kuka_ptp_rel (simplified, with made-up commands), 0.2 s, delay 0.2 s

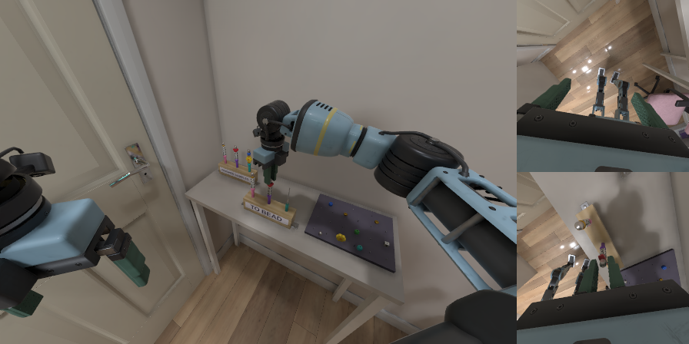R joints 117 25 -84 69 -91 96 -166, 616 -174 979, 0 0 -100, 50 -87 0, 18. L joints 154 44 -99 130 123 -87 83, 329 160 1097, 0 0 -100, 0 -100 0, 110. Torso joints 416. Base. Camera 194 -22 1337, 78 -20 -60, -25 -97 0

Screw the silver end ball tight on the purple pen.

R: PTP_REL {A1 0.00, A2 0.01, A3 -0.01, A4 0.03, A5 0.01, A6 -0.03, A7 -0.28}
R: GRIP(14.2)
